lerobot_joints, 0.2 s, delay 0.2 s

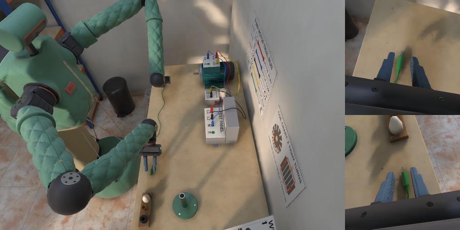R joints 107 49 -134 128 72 -103 -8, 564 -376 840, -3 -71 -71, -100 4 0, 31. L joints 108 32 -133 125 81 -99 -3, 590 252 843, 3 71 -70, 100 -4 0, 31. Torso joints 622. Base. Camera 830 -833 1842, -13 61 -78, 99 5 -13
{"right_j1.pos": 107.5, "right_j2.pos": 49.1, "right_j3.pos": -134.5, "right_j4.pos": 128.3, "right_j5.pos": 71.7, "right_j6.pos": -103.1, "right_j7.pos": -8.2, "right_grip.pos": 29, "left_j1.pos": 107.8, "left_j2.pos": 32.0, "left_j3.pos": -133.3, "left_j4.pos": 124.5, "left_j5.pos": 80.6, "left_j6.pos": -99.3, "left_j7.pos": -2.7, "left_grip.pos": 29, "t1.pos": 622.1, "forward.pos": 0.0, "left.pos": 0.0, "turn_left.pos": 0.0}

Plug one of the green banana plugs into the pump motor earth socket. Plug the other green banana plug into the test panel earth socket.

{"right_j1.pos": 107.3, "right_j2.pos": 49.0, "right_j3.pos": -134.6, "right_j4.pos": 128.2, "right_j5.pos": 71.5, "right_j6.pos": -103.1, "right_j7.pos": -8.2, "right_grip.pos": 29, "left_j1.pos": 107.5, "left_j2.pos": 32.0, "left_j3.pos": -133.3, "left_j4.pos": 124.3, "left_j5.pos": 80.5, "left_j6.pos": -99.1, "left_j7.pos": -2.6, "left_grip.pos": 29, "t1.pos": 622.0, "forward.pos": 0.0, "left.pos": 0.0, "turn_left.pos": 0.0}
